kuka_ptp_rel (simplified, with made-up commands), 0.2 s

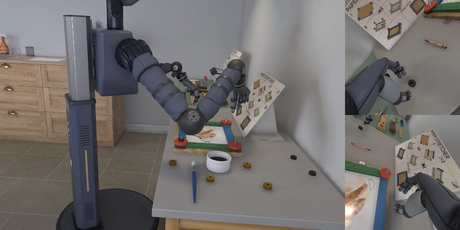R joints 26 46 -6 112 64 -88 -9, 511 -301 153, 0 0 -100, 82 57 0, 34, tips 15 22 125, 23 71 126, 6 72 125, -10 40 66, -22 39 59. L joints 43 44 -46 97 64 -64 -8, 565 187 56, 0 0 -100, -71 70 1, 42, tips 15 -17 124, 24 -74 125, 6 -74 125, -10 -40 66, -21 -40 59. Torso joints 619. Base. Camera -295 -1254 501, 44 85 -31, 89 -45 4

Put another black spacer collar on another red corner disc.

R: PTP_REL {A1 -0.03, A2 0.01, A3 0.03, A4 -0.06, A5 0.03, A6 0.03, A7 -0.06}
R: GRIP(34.0)
L: PTP_REL {A1 -0.08, A2 -1.20, A3 -0.58, A4 -1.38, A5 -0.54, A6 0.55, A7 -0.55}
L: GRIP(36.6)
L: SET_thumb({thumb_x 0.6, thumb_y -4.0, thumb_z -0.6})
L: SET_index({index_x 0.0, index_y 1.9, index_z 0.1})
L: SET_middle({middle_x 0.0, middle_y 1.9, middle_z -0.3})
L: SET_ring({ring_x 0.0, ring_y -0.1, ring_z -1.0})
